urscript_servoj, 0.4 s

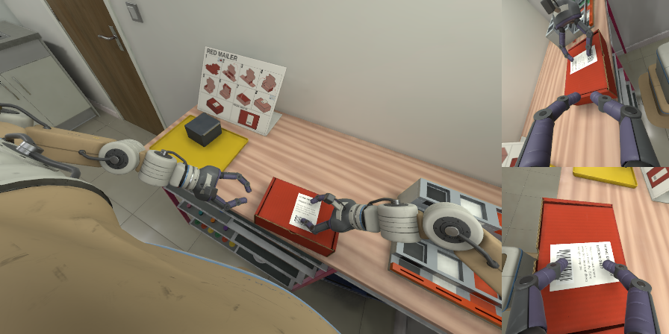R joints 51 22 -72 91 -51 -18 133, 380 9 973, 13 64 -76, 99 -2 15, 54, tips 0 -35 146, 0 35 147. L joints 16 77 -60 134 -10 -12 98, 297 191 1040, 44 -69 -57, -83 -7 -56, 14, tips 0 16 146, 0 -15 147. Torso joints 659. Base. Head 31 53. Camera 76 39 1521, 52 31 -80, 51 -86 0
servoj([0.8974, 0.3796, -1.2490, 1.5937, -0.8939, -0.3192, 2.3230]) # right
rq_move(146) # right
set_thumb([0.000, -0.035, 0.146]) # right
set_index([0.000, 0.035, 0.147]) # right
servoj([0.2757, 1.3376, -1.0412, 2.3379, -0.1772, -0.2059, 1.7057]) # left
rq_move(226) # left
set_thumb([0.000, 0.016, 0.146]) # left
set_index([0.000, -0.015, 0.147]) # left
set_torso([0.659])
set_base([0.000, 0.000, 0.0000])
set_head([0.5358, 0.9197])

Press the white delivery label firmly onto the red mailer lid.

servoj([0.9580, 0.5149, -1.2164, 1.7270, -0.9649, -0.2707, 2.3925]) # right
rq_move(140) # right
set_thumb([0.000, -0.038, 0.147]) # right
servoj([0.2722, 1.3383, -1.0429, 2.3421, -0.1727, -0.2104, 1.7011]) # left
rq_move(154) # left
set_thumb([0.000, 0.034, 0.146]) # left
set_index([0.000, -0.033, 0.147]) # left
set_base([0.000, 0.000, -0.0001])
